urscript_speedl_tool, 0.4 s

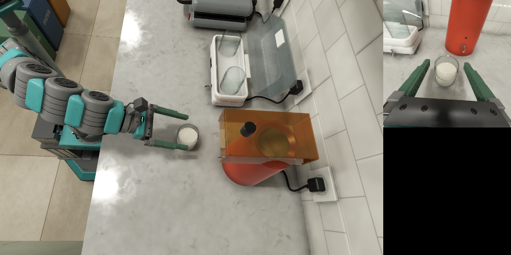R 35 554 208, 91 42 -1, -1 0 -100, 80. Camera 1570, 10 92 37, 99 -10 0

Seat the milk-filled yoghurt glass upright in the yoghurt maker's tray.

speedl(in_tool([-0.023, 0.001, 0.056, 0.00, 0.00, 0.00]), a=5)
rq_move(0)
